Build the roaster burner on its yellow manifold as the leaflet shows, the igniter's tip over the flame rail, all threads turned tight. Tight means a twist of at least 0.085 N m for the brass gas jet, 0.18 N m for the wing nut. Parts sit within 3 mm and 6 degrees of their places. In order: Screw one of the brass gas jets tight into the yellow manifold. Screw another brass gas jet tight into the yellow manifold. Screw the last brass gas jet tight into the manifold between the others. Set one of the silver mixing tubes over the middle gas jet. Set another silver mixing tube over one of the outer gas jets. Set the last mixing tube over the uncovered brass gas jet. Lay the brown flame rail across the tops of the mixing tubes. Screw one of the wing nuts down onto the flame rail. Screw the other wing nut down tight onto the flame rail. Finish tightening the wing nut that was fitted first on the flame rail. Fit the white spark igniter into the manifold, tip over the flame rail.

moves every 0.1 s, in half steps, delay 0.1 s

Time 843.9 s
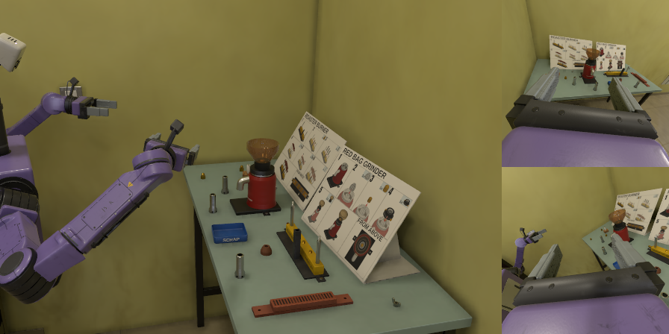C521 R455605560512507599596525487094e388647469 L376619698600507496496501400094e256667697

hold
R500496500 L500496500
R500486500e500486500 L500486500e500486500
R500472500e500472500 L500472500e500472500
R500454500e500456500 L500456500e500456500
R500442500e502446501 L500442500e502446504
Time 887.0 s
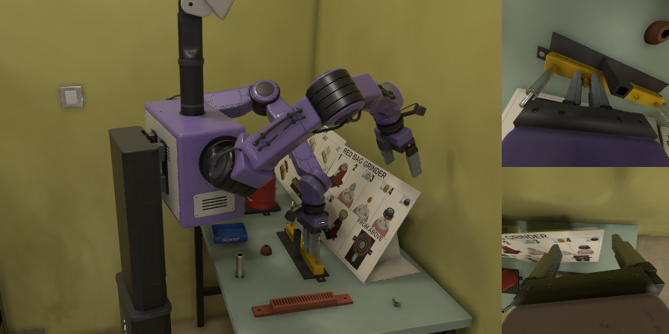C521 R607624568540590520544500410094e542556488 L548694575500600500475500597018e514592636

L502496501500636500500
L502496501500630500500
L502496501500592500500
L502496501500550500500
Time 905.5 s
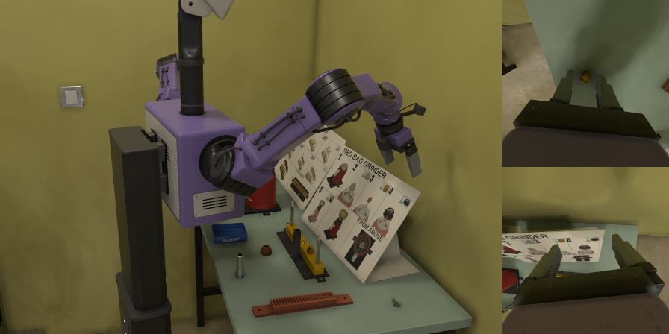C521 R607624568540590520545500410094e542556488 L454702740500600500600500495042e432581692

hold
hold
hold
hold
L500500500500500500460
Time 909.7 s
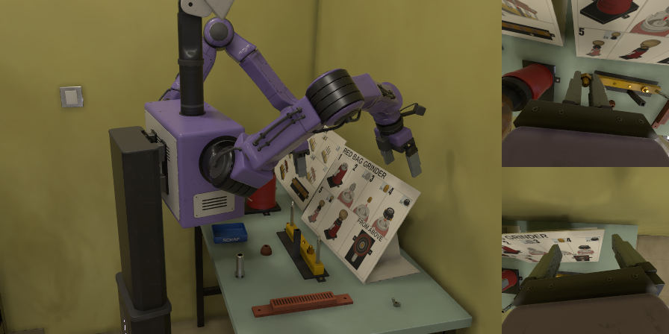C521 R607624568540590519544500410094e542557488 L545659632516599506521502402018e480546642

L485562379496524517500e566534456
L482576388495522518500e571546456
L484586407494520515500
L486590432495516514500
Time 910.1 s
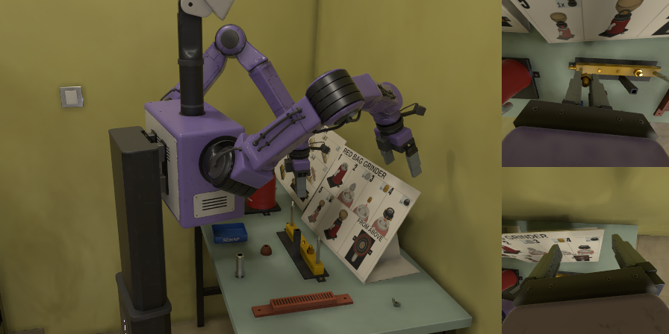C521 R607624568540590520544500410094e542557488 L543668614508600503509502400018e489550636

L490582457498514511500e559560492
L495568479e547552503
L498546492498506503500e529536507
L498524499e513518502
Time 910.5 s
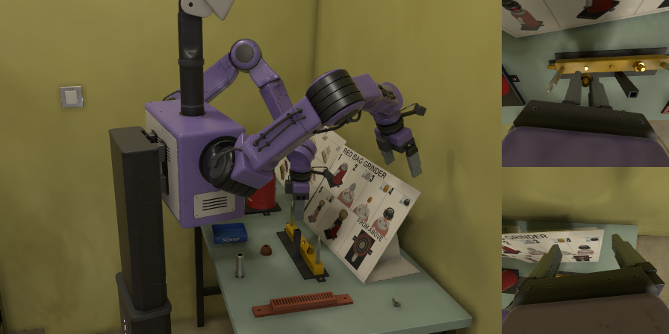C521 R607624568540590520544500410094e542556488 L541684604500600501499501400018e501562633

Le503506499
hold
hold
hold
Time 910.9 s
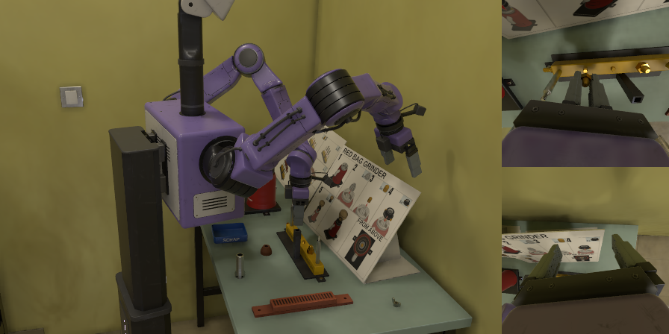C521 R607624568540590520545500410094e542557488 L541686604500600500498500400018e501563633

Le502504511
Le503512528
Le505520547
Le505526557
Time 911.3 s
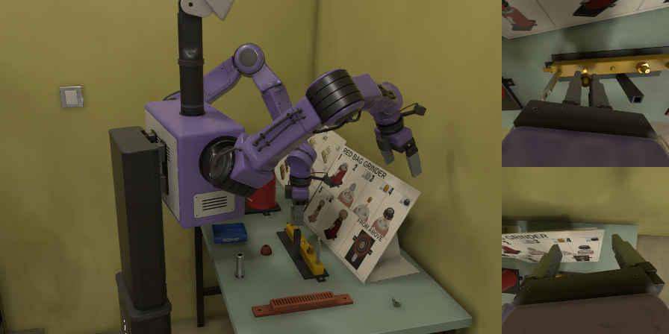C521 R607624568540590520545500410094e542557488 L541686604500600500498500400018e501564637

Le505530557
hold
hold
hold
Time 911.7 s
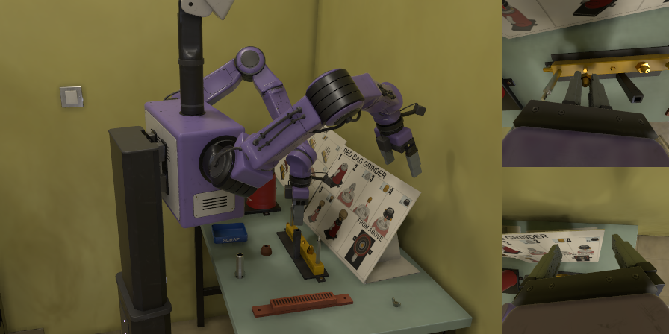C521 R607624568540590520545500410094e542557488 L541686605500600500499500400018e502568644

hold
hold
hold
hold
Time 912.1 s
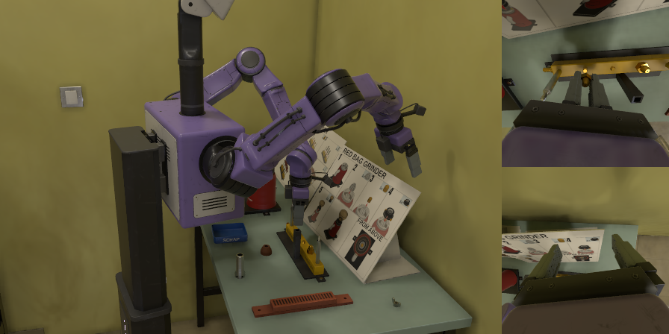C521 R607624568540590520545500410094e542557488 L541686604500600500499500400018e502568644

hold
hold
L500510500
L502520501
L501530503
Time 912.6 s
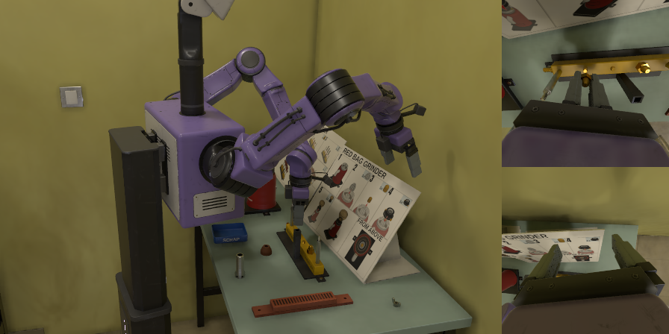C521 R607624568540590520545500410094e542557488 L541686604500600500499500400018e503569644

L502532501501500498500
L500528500
L500522500
L498516499
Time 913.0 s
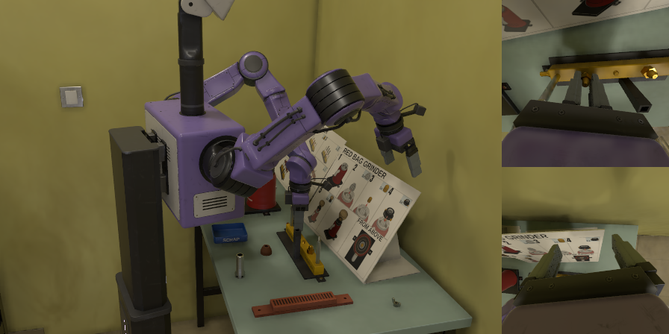C521 R607624568540590520545500410094e542557488 L541691605500600500499500400018e504571643

L498512499
L500508500
hold
hold
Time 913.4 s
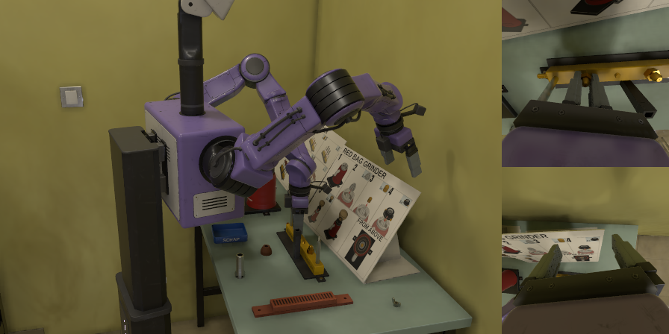C521 R607624568540590520545500410094e542556488 L541693605500600500498500400018e505573642

hold
hold
L499504502500544500500
L499504502500590500500
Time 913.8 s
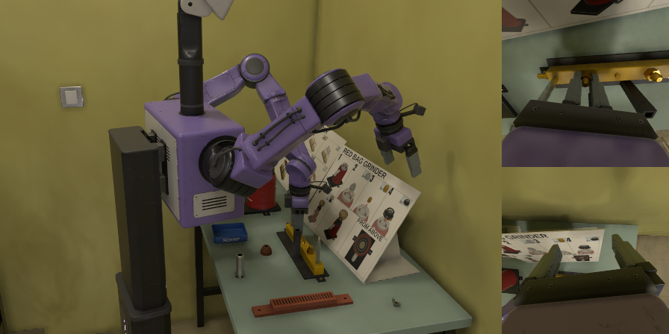C521 R607624568540590520545500410094e542557488 L541693605500600500498500400018e505573642

L499504502500628500500
L500504500500640500500
L500502500502642501500e501516520
L500502500502642501500
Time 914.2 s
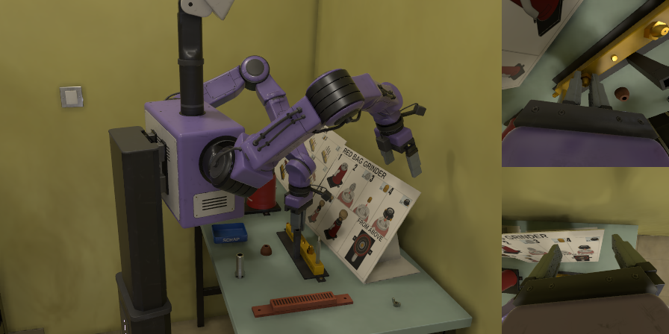C521 R607624568540590520545500410094e542557488 L541693605501600500434500425018e505575646

L500502500502642501500e501512513
L499502502502642501500
L499502502502642501500
L499502502502642501500e499510512
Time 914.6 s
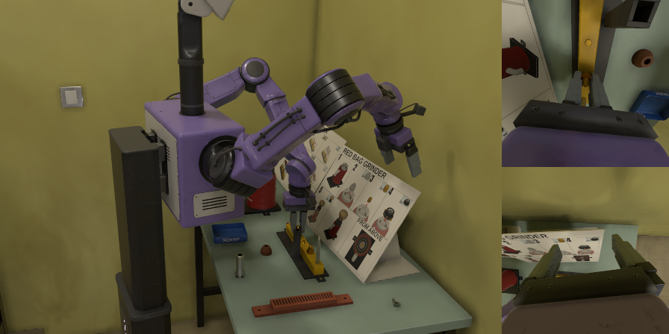C521 R607624568540590520545500410094e542556488 L541693605500600500400501498018e505577649

L499502502501642503500
L500502500501642503500e500508507
L500502500501642503500
L500502500502642501500
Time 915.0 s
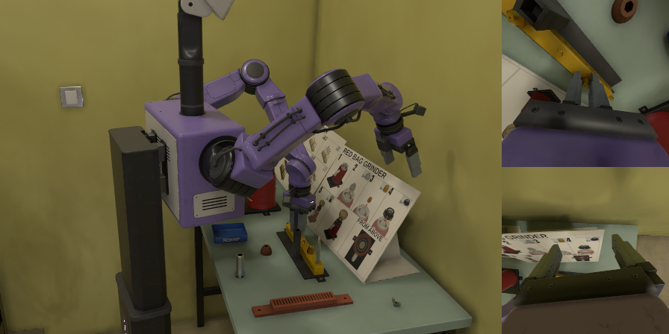C521 R607624568540590520545500410094e542557488 L541693605500600500438500579018e505579652

L500502500500642500500e500506507
L500502500502642501500
L500502500502642501500
L500502500502634501500
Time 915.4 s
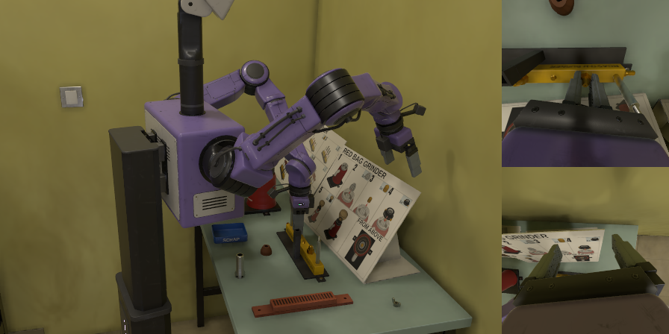C521 R607624568540590520545500410094e542556488 L541694605500600500516500599018e505580653

L500502500500596500500
hold
hold
L500502500502504501500
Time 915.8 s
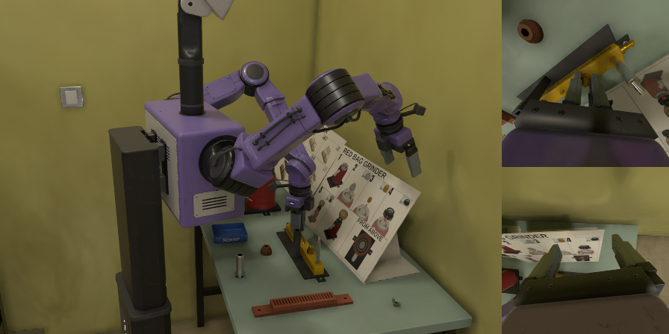C521 R607624568540590520545500410094e542556488 L541694605500600500555500584018e505581654

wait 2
L500502500500500500500
L500502500500500500510
L500502500500500500509
hold
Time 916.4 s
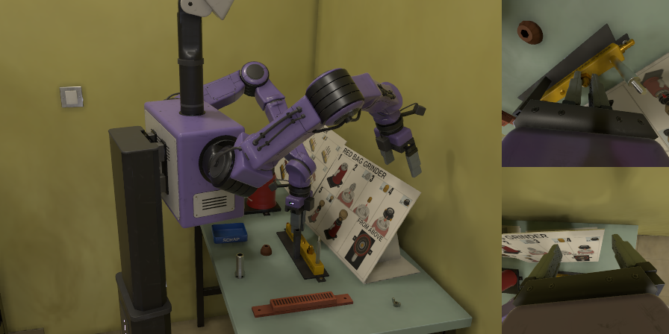C521 R607624568540590520545500410094e542556488 L541694605500600500555500583028e505581654

hold
L499498502500492500500
L499498502500456500500e499494494
L500500500500414500500
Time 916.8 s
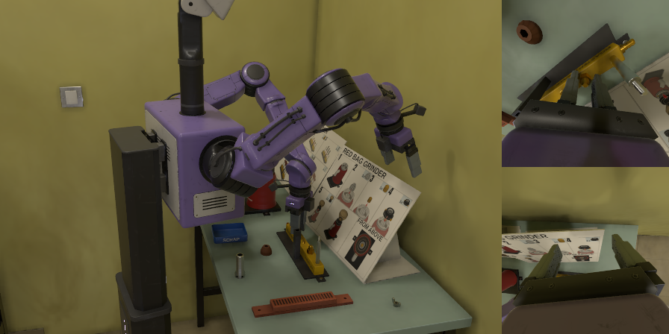C521 R607624568540590520544500410094e542556488 L541694605500600500554500584027e505581654

L500500500500382500500
L500500500500370500500e502496494
L500500500500368500500
L500500500498368499500
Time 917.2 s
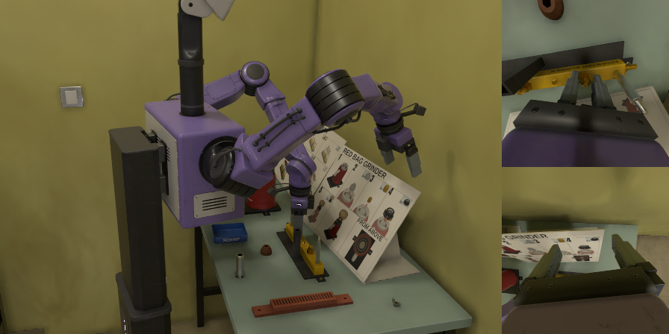C521 R607624568540590520545500410094e542557488 L541694605500600500500500600027e505580653

L500500500498368499500e501492491
L500500500498366499500
L500500500500366500500
L500500500500366500500
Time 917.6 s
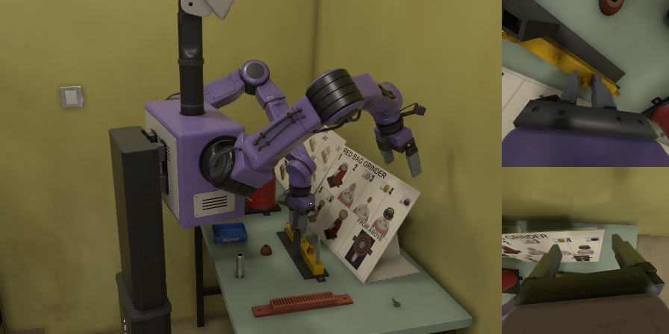C521 R607624568540590520544500410094e542556488 L541694605500600500423500564027e505579651

L500500500500368500500e501490488
L499500502500366500500
L499500502500366500500
L498498499501366498500e500488486
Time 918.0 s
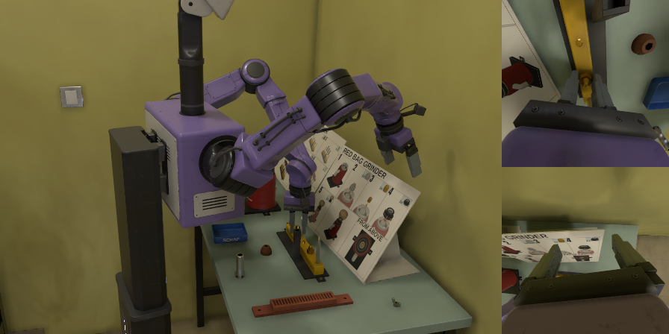C521 R607624568540590520545500410094e542556488 L541694605500600500400500491027e505578649

L498498499501368498500
L498500499501368498500e500484478
L500500500498368499500
L500500500498366499500e500484476
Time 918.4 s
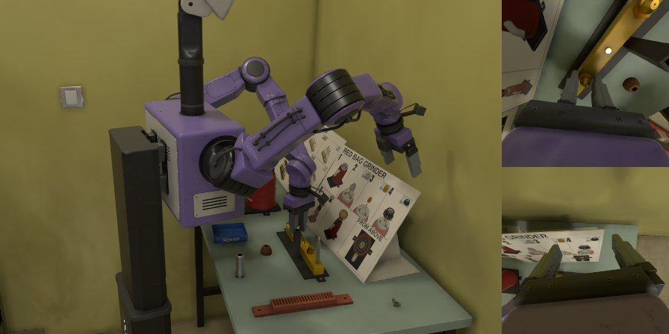C521 R607624568540590520545500410094e542557488 L541694605500600501436500423027e505575646

L500500500498366499500
L500500500500366500500
L500500500500368500500e500484471
L500498500500368500500
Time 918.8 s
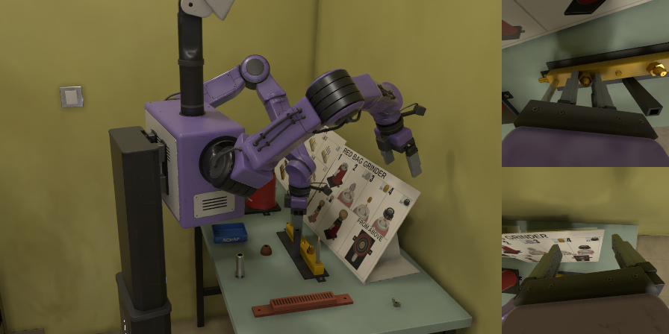C521 R607624568540590520545500410094e542557488 L541694605500600500509500400027e505573643

L500500500500368500500
L500500500500366500500
L500500500500366500500e500482461
L500498500500372500500
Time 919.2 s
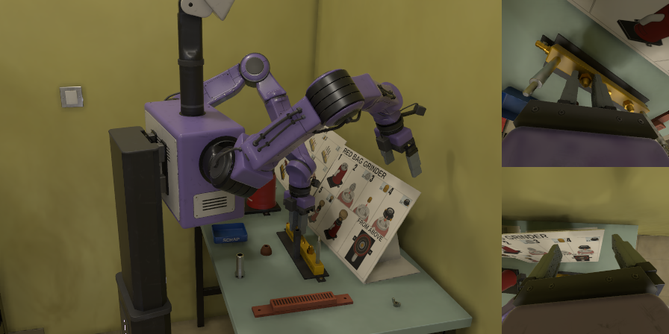C521 R607624568540590520544500410094e542557488 L541694604500600500576500435027e505570637

L500500500500394500500
L500500500500424500500
L499500502500458500500
L499500502500482500500
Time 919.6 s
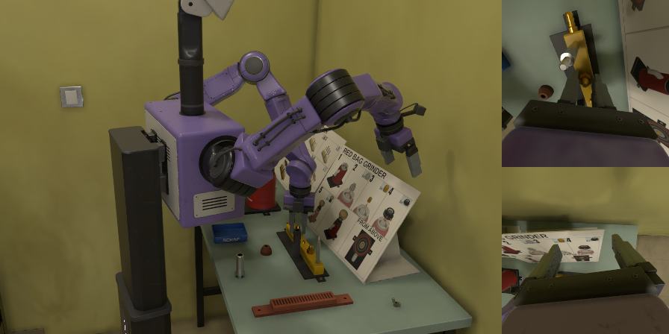C521 R607624568540590520544500410094e542556488 L541694605500600500599500486027e505569633

hold
hold
hold
L500500500500500500473
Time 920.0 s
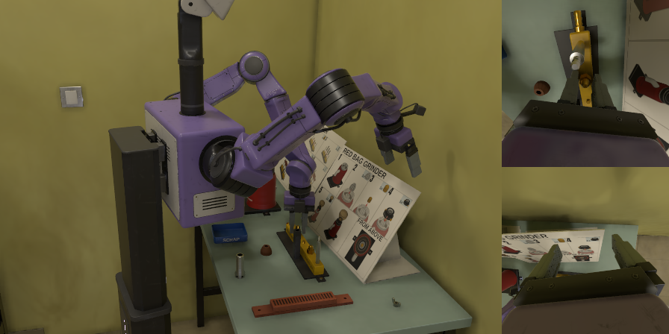C521 R607624568540590520545500410094e542556488 L541694605500600500600500494027e505568632

hold
L500500500
hold
L500500500500508500500
L500500500500546500500
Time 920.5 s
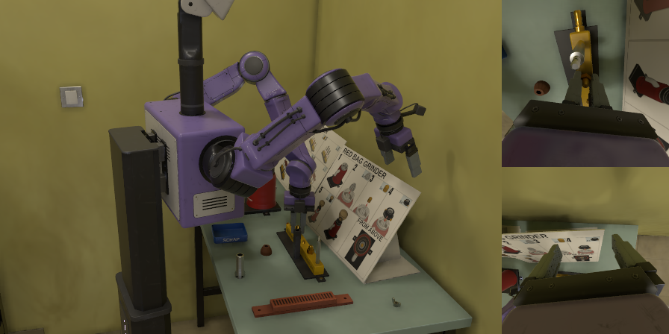C521 R607624568540590520545500410094e542556488 L541694605500600500600500493018e505568632

L500500500500588500500
L500500500500622500500e501514534
L500500500500634500500
L500500500500636500500
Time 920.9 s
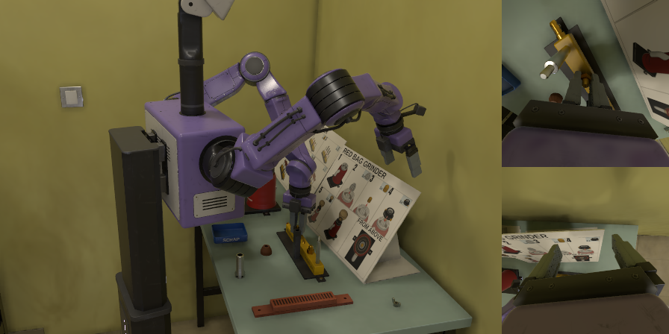C521 R607624568540590520545500410094e542557488 L541694605500600500579500438018e505570637

L500500500500636500500
L500500500500636500500e501516530
L500500500500636500500
L499500502502636501500
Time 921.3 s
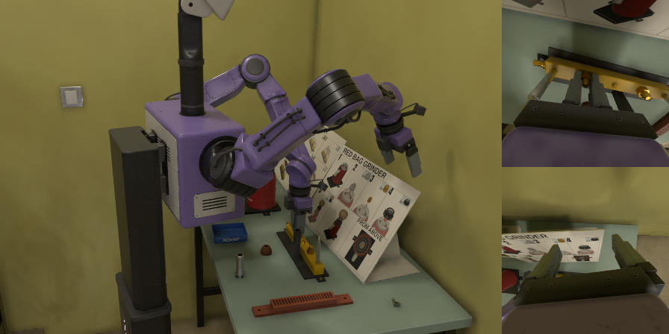C521 R607624568540590520545500410094e542557488 L541694605500600500520500402018e505573642

L499500502502638501500
L499500502502638501500e498512521
L499498502500638500500
L499498502500636500500
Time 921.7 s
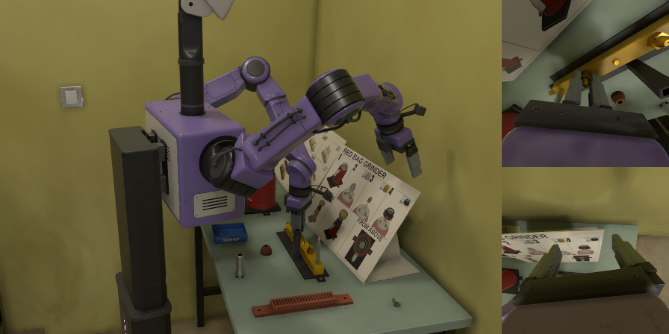C521 R607624568540590520545500410094e542557488 L541694604500600500435500424018e505576647

L499498502502636501500e500512514
L499498502502636501500
L499498502502636501500e500506507
L499498502500636500500
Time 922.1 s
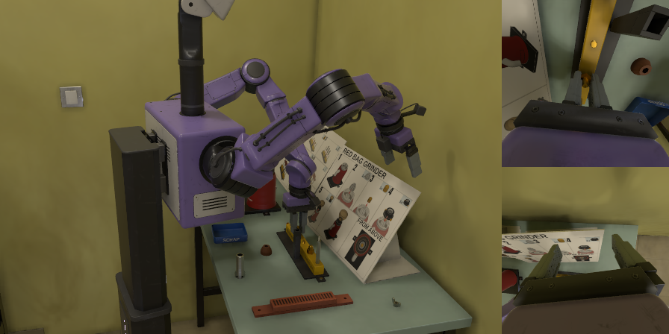C521 R607624568540590520544500410094e542557488 L541694604500600500400500493018e505578650

L501498503500638500500
L501498503502638501500e500506507
L501498503502638501500
L501498503502636501500
